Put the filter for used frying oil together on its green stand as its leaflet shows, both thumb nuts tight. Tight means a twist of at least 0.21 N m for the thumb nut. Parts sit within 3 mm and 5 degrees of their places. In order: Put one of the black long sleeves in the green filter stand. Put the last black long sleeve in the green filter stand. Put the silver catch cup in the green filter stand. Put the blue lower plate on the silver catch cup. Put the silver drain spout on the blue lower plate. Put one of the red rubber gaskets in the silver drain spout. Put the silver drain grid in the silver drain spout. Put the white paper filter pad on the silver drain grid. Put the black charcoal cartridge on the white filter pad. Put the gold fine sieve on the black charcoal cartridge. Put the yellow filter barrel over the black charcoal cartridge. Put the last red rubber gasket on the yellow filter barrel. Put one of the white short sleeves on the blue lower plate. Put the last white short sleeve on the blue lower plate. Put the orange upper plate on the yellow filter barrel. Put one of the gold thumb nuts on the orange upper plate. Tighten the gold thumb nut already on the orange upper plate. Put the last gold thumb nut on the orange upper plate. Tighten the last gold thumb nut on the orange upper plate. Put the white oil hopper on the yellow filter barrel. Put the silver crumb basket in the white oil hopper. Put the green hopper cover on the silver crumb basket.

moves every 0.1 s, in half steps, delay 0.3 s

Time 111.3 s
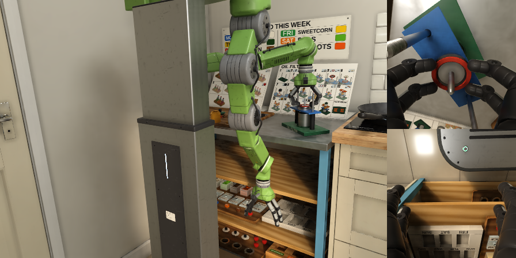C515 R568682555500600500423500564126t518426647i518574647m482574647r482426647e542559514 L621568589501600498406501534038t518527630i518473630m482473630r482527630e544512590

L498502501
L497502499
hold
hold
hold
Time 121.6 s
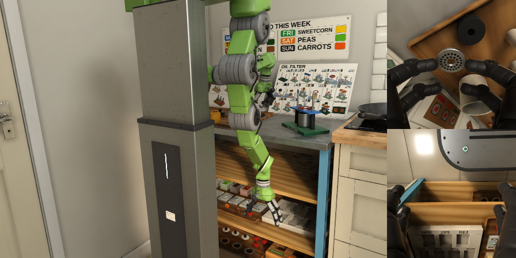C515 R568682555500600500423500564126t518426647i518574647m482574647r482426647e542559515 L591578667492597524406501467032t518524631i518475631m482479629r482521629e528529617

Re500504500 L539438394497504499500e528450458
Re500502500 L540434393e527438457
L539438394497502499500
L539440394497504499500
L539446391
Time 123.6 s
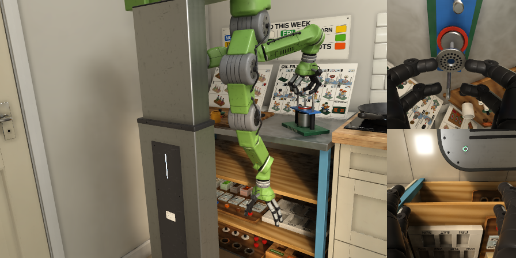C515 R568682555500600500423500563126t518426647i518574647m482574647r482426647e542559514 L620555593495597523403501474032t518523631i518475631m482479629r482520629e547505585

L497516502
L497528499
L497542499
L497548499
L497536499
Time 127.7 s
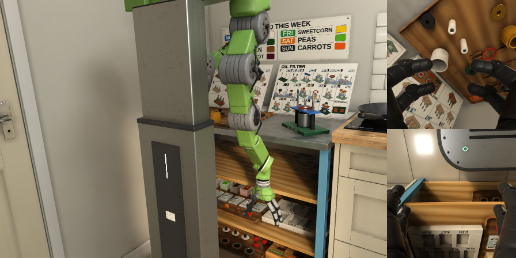C515 R568682555500600500423500564126t518426647i518574647m482574647r482426647e542559514 L567545656494596526404502472047t518531631i518469631m482470630r482531631e510516608

L388532566504498502500
L386534559
L386538552502496503500
L385540551
Re500498500 L386542548e454536492
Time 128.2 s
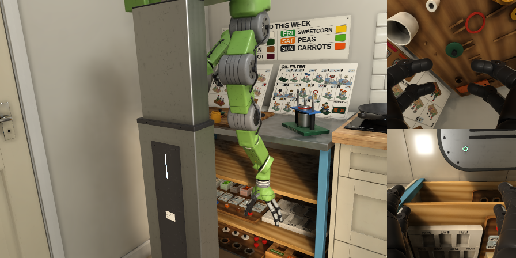C515 R568682555500600500423500564126t518426647i518574647m482574647r482426647e542559515 L540551676493596528404501471047t518531631i518469631m482470630r482531631e498527612

L385544546504498502500
L386542545
L386542545504498502500
L385542546
L385542546504498502500
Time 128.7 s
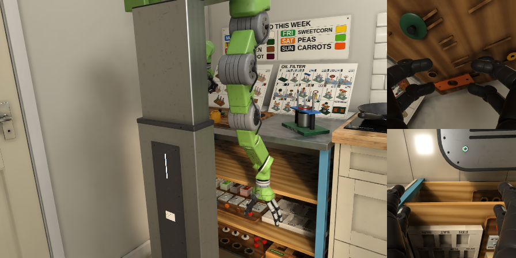C515 R567682555500600500423500564126t518426647i518574647m482574647r482426647e542558515 L511562689491595529405500469047t518531631i518469631m482470630r482531631e486537611

L386542548
L387540547504498502500
L387540547
L391542545504498502500
L415550534
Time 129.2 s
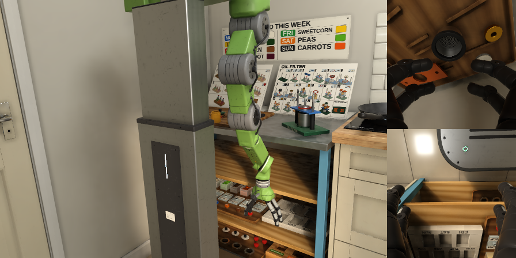C515 R567682555500600500423500564126t518426647i518574647m482574647r482426647e542559515 L481573702490595530405500468047t518531631i518469631m482470630r482531631e478545613

L446552520503498501500
L478534510
hold
hold
hold
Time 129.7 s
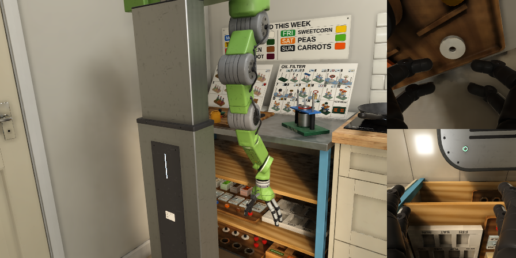C515 R567682555500600500423500564126t518426647i518574647m482574647r482426647e542559515 L459585710489594531406500467047t518531631i518469631m482470630r482531631e472549618

hold
hold
hold
L502500499
hold
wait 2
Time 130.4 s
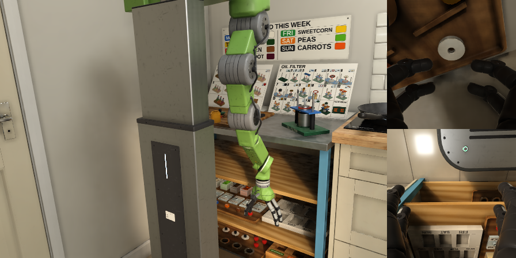C515 R567682555500600500423500564126t518426647i518574647m482574647r482426647e542559515 L459586711489594532406500467047t518531631i518469631m482470630r482531631e472550617

L501508497
L501520497
L501526497
L501522497
L501514497
hold
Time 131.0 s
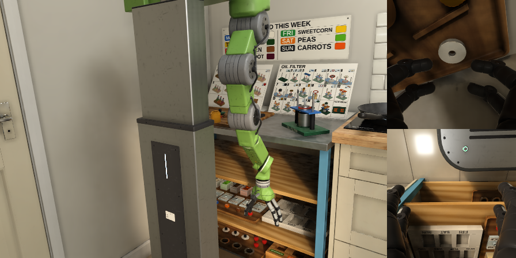C515 R567682555500600500423500564126t518426647i518574647m482574647r482426647e542559515 L460588711489594532406500467047t518531631i518469631m482470630r482531631e472551617

hold
Lt500498500i500503500m500502501r500497500
Lt500493500i500508500m500508501r500492500
Lt500489500i500512500m500511500r500489500
Lt500498499i500502499m500502499r500499499
Lt500499499i500501499m500500499r500499499
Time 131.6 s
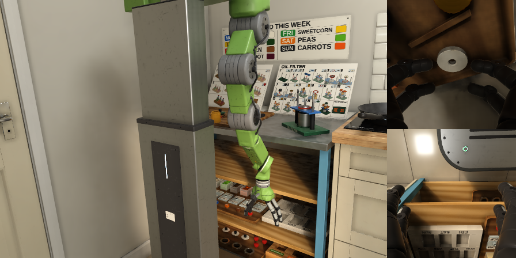C515 R567682555500600500423500564126t518426647i518574647m482574647r482426647e542559515 L460592711489594532406500467046t518531631i518469631m482470630r482530631e472552616

Lt500499499i500502498m500500499r500500499
hold
Li500502500
Lt500498500i500502500m500502500r500498500
hold
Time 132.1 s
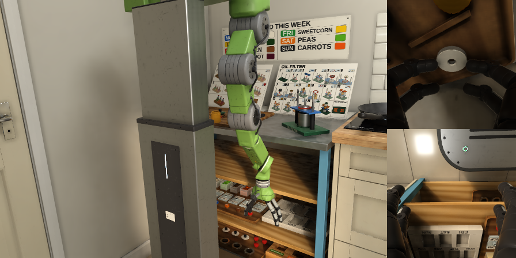C515 R567682555500600500423500564126t518426647i518574647m482574647r482426647e542559515 L460591711489594532406500467034t518525630i518475630m482476630r482524630e472552616

hold
L499490498
L501476497
L509448496t500498499i500503499r500499500
L524428494
L556426487
L590440480
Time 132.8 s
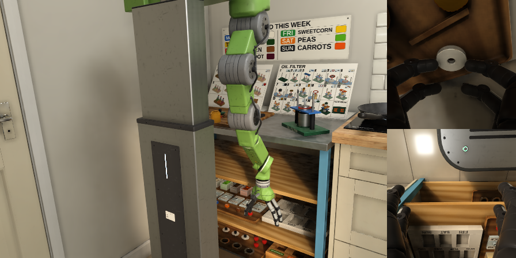C515 R567682555500600500423500564126t518426647i518574647m482574647r482426647e542559515 L460590711489594532406500467032t518524631i518476630m482479630r482522630e472551616

L612454478500502500500
L620464475
L620470468
L618472462497502499500
Re500498500 L615474454e532486494
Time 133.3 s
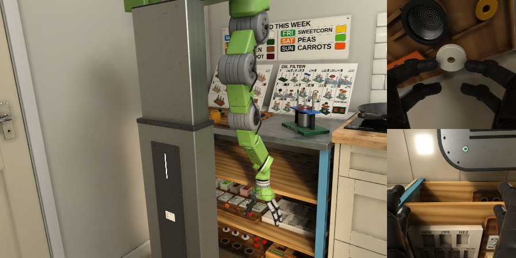C515 R567682555500600500423500564126t518426647i518574647m482574647r482426647e542559515 L476574707489594533406500467031t518523630i518476630m482479630r482521630e476546617

L611474447499502498500
L608476439499502498500
L606476432
L603476427499502498500
L600476423
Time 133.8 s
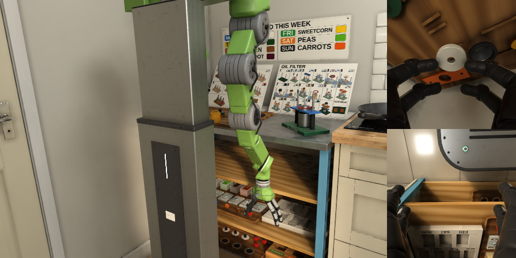C515 R567682555500600500423500564126t518426647i518574647m482574647r482426647e542558515 L506567698489594533405500468031t518523630i518476630m482479630r482521629e485542614

L598476423499502498500
L598478423
L598478423497502499500e537468488
Re499502498 L599476424e542468492
L599476424499502498500e547466491
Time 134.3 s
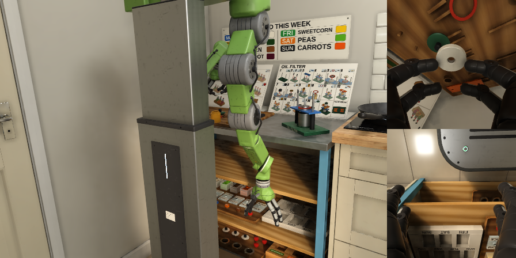C515 R568682555500600500423500564126t518426647i518574647m482574647r482426647e542558515 L533560679489594533405500469031t518523630i518476630m482479630r482521629e492535609

Re498504497 L598478423498502497500e548464490
L598476423e554462491
L596478424499502498500
L597476425
L597478425499502498500
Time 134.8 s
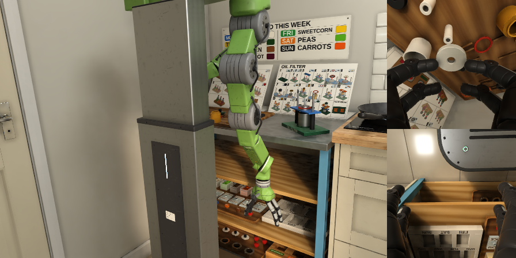C515 R568682555500600500423500564126t518426647i518574647m482574647r482426647e542558515 L559555660490594532404500471031t518523630i518476630m482479630r482521629e503526606

L598474423
L596476424498504497500
L594476420
L590478418
L586482411499502498500
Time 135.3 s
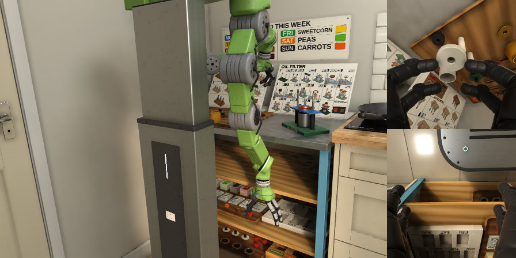C515 R568682555500600500423500564126t518426647i518574647m482574647r482426647e542558515 L584549641490594532404500471031t518523630i518476630m482479630r482521629e520515602

L577486405e565468460
L567488397e556476454
L558494391500504496500e551482450
Re499500498 L552504393e545486447
L544522402e541492452
